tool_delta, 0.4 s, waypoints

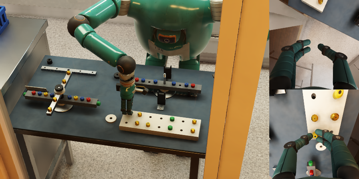R -69 1255 1291, 0 100 1, -23 1 -97, 6, tips 0 -12 145, 12 11 146, -12 13 146. L 327 1152 1235, -1 100 -3, -16 3 99, 19, tips 0 19 145, 12 -17 147, -12 -17 146. Base. Camera 1303, -2 66 75, 100 4 0

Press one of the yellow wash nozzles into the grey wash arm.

R513445465499500499494t500510496i500492497m500493497 L500500500500500500501t500500500i500500500m500500500 B500500500
